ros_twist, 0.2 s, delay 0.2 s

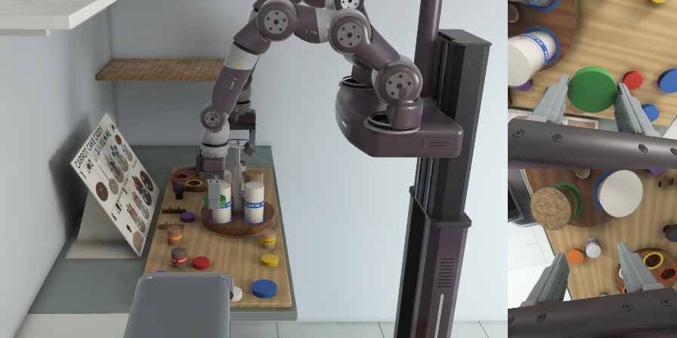R 421 -114 184, 0 0 -100, 100 0 0, 65. L 485 138 148, 1 0 -100, 1 100 0, 59. Base. Camera 436 1548 798, -3 -93 -37, -100 3 1

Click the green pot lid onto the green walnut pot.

right_twist: {linear: {x: 0.129, y: -0.189, z: -0.076}, angular: {x: 0.00, y: -0.01, z: 0.23}}
right_gripper: {position: 0.065}
left_twist: {linear: {x: -0.178, y: -0.151, z: 0.056}, angular: {x: 0.00, y: 0.00, z: 0.00}}
left_gripper: {position: 0.049}
cmd_vel: {linear: {x: 0.000, y: 0.000}, angular: {z: 0.00}}
